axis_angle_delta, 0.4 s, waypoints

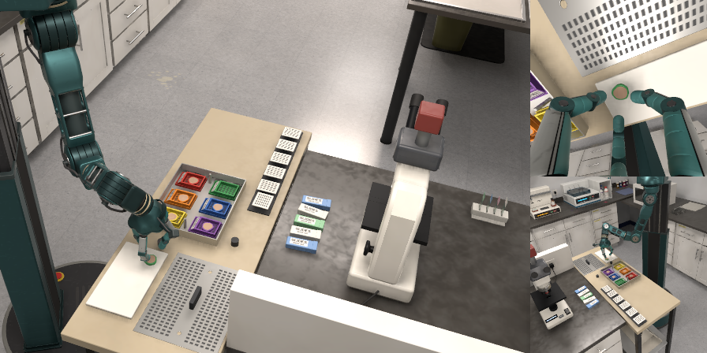R 266 -329 951, 0 1 -100, -99 -15 0, 42, tips 0 -29 152, 25 15 152, -25 15 152. Base. Camera 240 -1376 2136, 22 72 -66, 97 -22 8

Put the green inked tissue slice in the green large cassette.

position: -0.2 -0.4 0.1; rotation: -0.86 0.51 -0.03 0.4; gripper: 4.2; index: 0.0 -0.1 0.0; middle: 0.1 -0.1 0.0
base: 0.0 0.0 0.0
